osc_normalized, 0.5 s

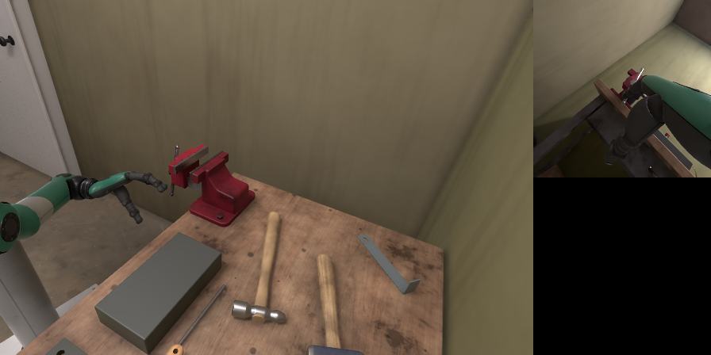R 49 366 832, 83 27 -49, 32 49 81, 119, tips 22 -13 152, 34 130 154, 9 130 155. Camera 761 -14 1454, -48 68 -55, 78 62 8

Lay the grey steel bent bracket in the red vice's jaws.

[-0.052, -0.004, 0.450, 0.031, 0.058, -0.048, -0.49, -0.005, 0.120, 0.006, 0.000, -0.112, 0.008, 0.000, -0.114, 0.001]
